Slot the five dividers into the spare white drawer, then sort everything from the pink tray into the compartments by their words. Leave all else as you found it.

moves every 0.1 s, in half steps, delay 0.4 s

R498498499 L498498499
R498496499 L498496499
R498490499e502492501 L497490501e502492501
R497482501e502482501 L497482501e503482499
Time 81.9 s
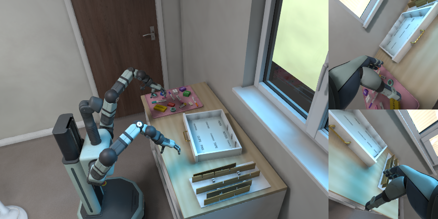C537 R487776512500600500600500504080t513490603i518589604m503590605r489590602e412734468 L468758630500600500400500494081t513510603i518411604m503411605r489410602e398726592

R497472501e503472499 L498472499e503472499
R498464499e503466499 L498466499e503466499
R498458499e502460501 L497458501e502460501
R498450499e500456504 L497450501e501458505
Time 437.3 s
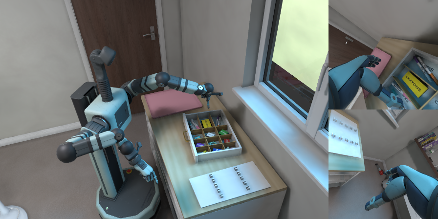C537 R461756450500600500582500442061t513489603i512590604m505537562r492534555e380696444 L552759609500600499500499400081t512523596i518398596m503397598r489397594e479690580

L486500496500538500500
L485500498500536500500
L482500499500536500500
L480500498500536500500
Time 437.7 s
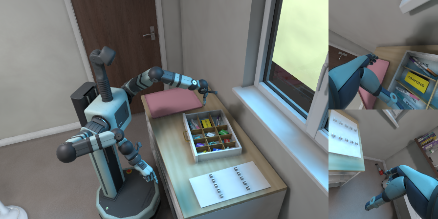C537 R461756449500600500582500442061t513489603i512590604m505537562r492534555e380696444 L549756608500600499473499404081t513531589i518390589m503390591r489389588e471682579

L480498498500536500500
L478498498500536500500e479472520
L475498499500536500500
L474500501498536499500
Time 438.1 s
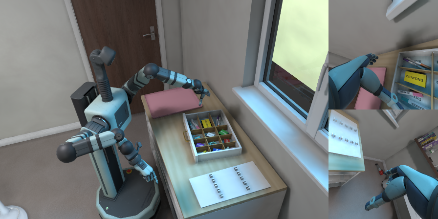C537 R461756449500600500582500442061t513489603i512590604m505537562r492534555e380696444 L546756607500600500447500415081t512531589i518390589m503390591r489389588e465676579

L472500500498538499500
L471498501500538500500
L468498502500536500500
L467498501499536502500
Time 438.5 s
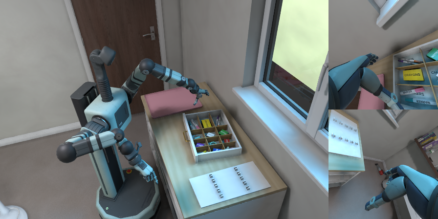C537 R461756450500600500582500442061t513489603i512590604m505537562r492534555e380696444 L541756606500600500425500434081t512531589i518390589m503390591r489389588e460670583

L465498500499536502500
L464500502500536500500
L464500502500536500500e483486520
L464498502500536500500e485486521
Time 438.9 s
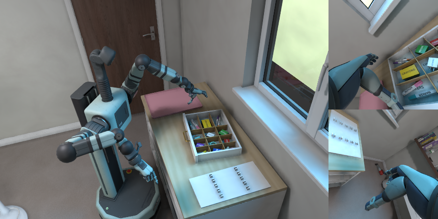C537 R461756449500600500582500442061t513489603i512590604m505537562r492534555e380696444 L534756605500600500409500458081t512531589i518390589m503390591r489389588e454665588

L464498502500536500500e486486531
L467498501498534499500e487488537
L476500502498526499500e491492530
L485500502500516500500
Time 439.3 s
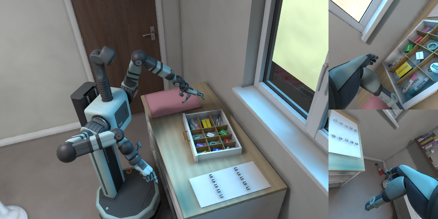C537 R461756450500600500582500442061t513489603i512590604m505537562r492534555e380695444 L527756605500600501401500485081t512531589i518390589m503390591r489389588e450661593

L492500502
L496500502499502502500
hold
hold
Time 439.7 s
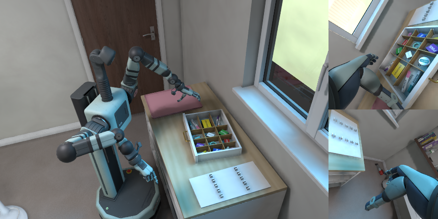C537 R461756450500600500582500442061t513489603i512590604m505537562r492534555e380696444 L521756605500600500400500507081t512531589i518390589m503390591r489389588e447659599

hold
hold
hold
hold
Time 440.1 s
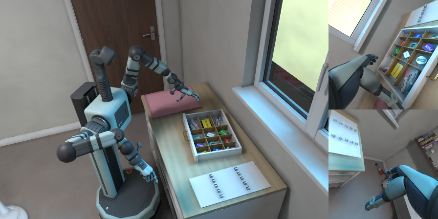C537 R461756449500600500582500442061t513489603i512590604m505537562r492534555e380696444 L520756605500600500400500510081t512531589i518390589m503390591r489389588e447659600

hold
hold
hold
hold
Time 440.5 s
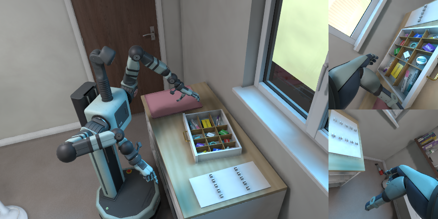C537 R461756450500600500582500442061t513489603i512590604m505537562r492534555e380696444 L520756605500600500400500509081t512531589i518390589m503390591r489389588e447659600

hold
hold
hold
hold
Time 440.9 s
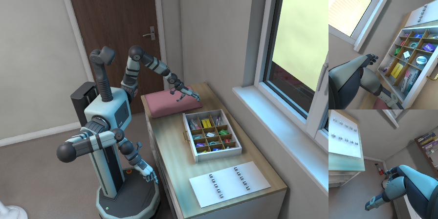C537 R461756450500600500582500442061t513489603i512590604m505537562r492534555e380696444 L520756605500600500400500509081t512531589i518390589m503390591r489389588e447659600

done
